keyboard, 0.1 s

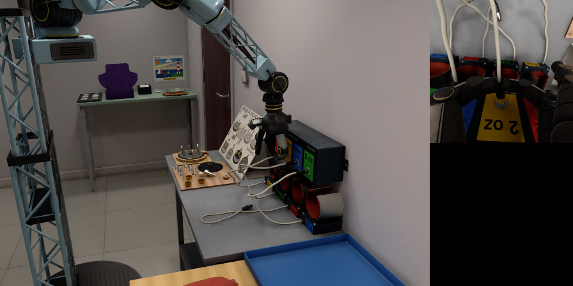R 213 488 1290, 6 100 2, -30 0 96, 4, tips 0 -17 158, 30 94 177, 0 11 161, -30 94 176. Camera 668, -1 32 95, 100 2 0

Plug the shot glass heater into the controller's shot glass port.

> d1 w1 x4
